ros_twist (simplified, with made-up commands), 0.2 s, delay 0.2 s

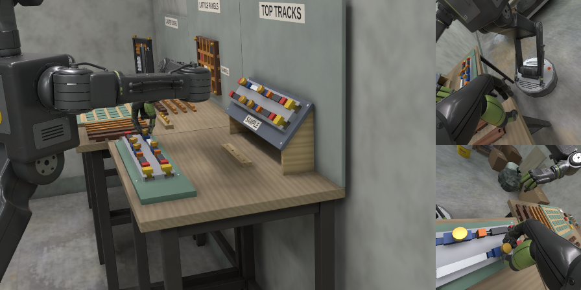R 479 13 64, 0 0 -100, -17 98 0, 18, tips 15 30 124, 23 63 125, 7 63 125, -10 40 65, -21 39 59. L 404 322 65, 0 0 -100, 66 75 0, 30, tips 15 -24 124, 24 -69 125, 6 -70 125, -10 -40 66, -21 -39 60. Base. Camera -781 -1276 516, 75 59 -28, 60 -80 -6

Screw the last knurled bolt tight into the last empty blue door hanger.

right_twist: {linear: {x: 0.000, y: -0.002, z: -0.003}, angular: {x: -0.01, y: -0.01, z: -1.32}}
right_gripper: {position: 0.001}
right_thumb: {thumb_x: -0.005, thumb_y: -0.035, thumb_z: 0.025}
right_index: {index_x: 0.002, index_y: 0.009, index_z: 0.006}
right_middle: {middle_x: 0.003, middle_y: 0.013, middle_z: 0.013}
right_ring: {ring_x: 0.000, ring_y: 0.000, ring_z: -0.014}
right_little: {little_x: 0.000, little_y: 0.000, little_z: 0.000}
left_twist: {linear: {x: 0.000, y: 0.002, z: -0.001}, angular: {x: 0.00, y: 0.00, z: 0.00}}
left_gripper: {position: 0.030}
left_thumb: {thumb_x: 0.000, thumb_y: 0.000, thumb_z: 0.000}
left_index: {index_x: 0.000, index_y: 0.000, index_z: 0.000}
left_middle: {middle_x: 0.000, middle_y: 0.000, middle_z: 0.000}
left_ring: {ring_x: 0.000, ring_y: 0.000, ring_z: 0.000}
left_little: {little_x: 0.000, little_y: 0.000, little_z: 0.000}
cmd_vel: {linear: {x: 0.000, y: 0.000}, angular: {z: 0.00}}
